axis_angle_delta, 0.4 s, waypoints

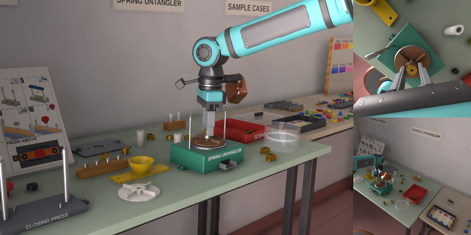R 545 128 98, 0 0 -100, 84 -54 0, 31. Camera -207 982 396, 70 -68 -23, -69 -72 2

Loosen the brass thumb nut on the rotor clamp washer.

position: 0.0 0.0 0.0; rotation: 0.00 0.00 1.00 16.1; gripper: 1.8
